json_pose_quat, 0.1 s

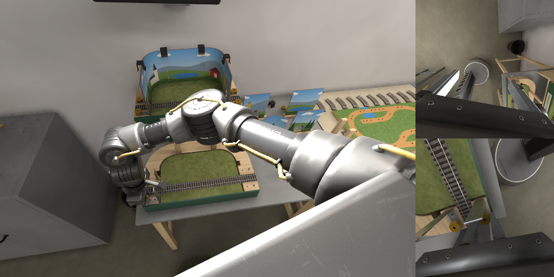R 451 65 84, 0 1 -100, -94 34 0, 24. L 330 401 498, 0 -1 -100, 82 -57 0, 110. Base. Head -23 52. Camera 119 -29 767, 57 -24 -79, -39 -92 0
{"right": {"position": [0.451, 0.065, 0.084], "rotation": [0.001, -0.573, 0.819, 0.003], "gripper": 0.024}, "left": {"position": [0.330, 0.401, 0.498], "rotation": [0.003, 0.887, 0.462, -0.001], "gripper": 0.110}, "base": [0.000, 0.000, 0.000], "head": [-0.403, 0.907]}

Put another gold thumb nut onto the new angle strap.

{"right": {"position": [0.452, 0.064, 0.083], "rotation": [-0.003, -0.350, 0.937, 0.000], "gripper": 0.000}, "head": [-0.401, 0.907]}
